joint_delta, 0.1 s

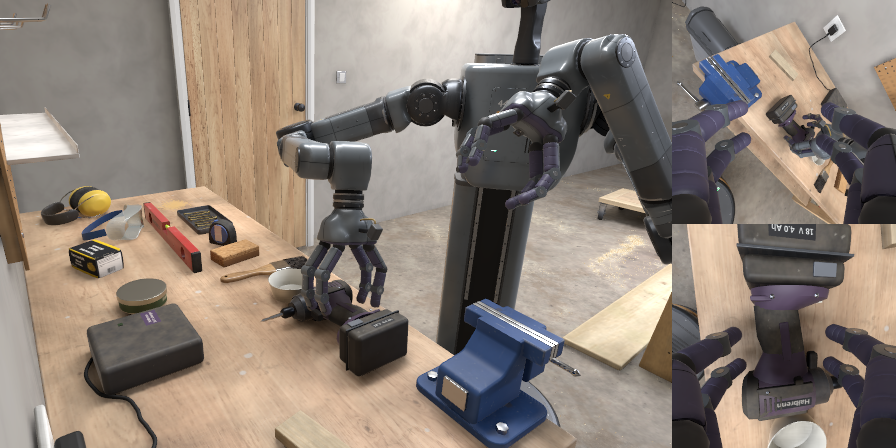R joints -2 70 2 114 -113 81 -114, 554 -361 60, 30 4 -95, 70 -69 20, 99, tips 22 -59 175, 22 59 176, -22 60 175, -22 -60 176. L joints 48 13 -33 122 -141 101 -22, 541 -115 314, 56 -47 -68, -5 -84 55, 86, tips 22 53 176, 22 -52 176, -22 -52 176, -22 52 176. Torso joints 658. Camera 1330 -251 518, -92 -15 -36, -17 98 2

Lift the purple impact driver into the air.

R466522571519542526502500t500500500i500500500m500500500r500501500 L558481427444495512606501t500500500i500500500m500500500r500501500
